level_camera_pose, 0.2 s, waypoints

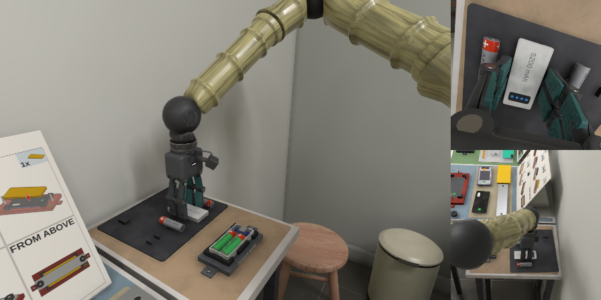R -100 359 610, 0 100 0, -54 0 -84, 51. Camera 1186, 0 33 94, 100 1 0
R475590402500600500446500416051

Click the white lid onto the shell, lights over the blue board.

hold
